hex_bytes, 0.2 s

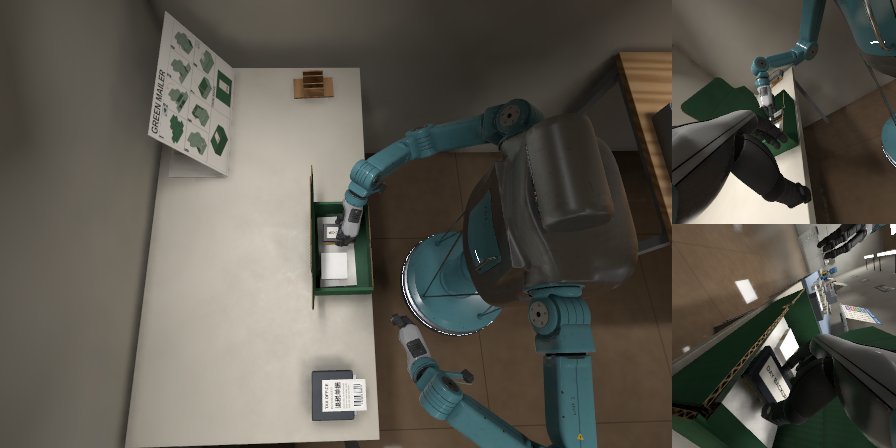R 41 1176 366, -42 91 -1, 0 -2 -100, 35, tips 14 12 124, 15 79 126, 6 45 63. L 208 1075 54, -5 99 13, 36 14 -92, 71, tips 15 -3 124, 21 -90 126, 4 -89 125. Base. Camera 1218, 3 95 32, 100 -3 0

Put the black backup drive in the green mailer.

7EB8007D3800800800A0E7F975E80D7F98A380E80080080080080080080080080042F800800800800800800800800800800800800
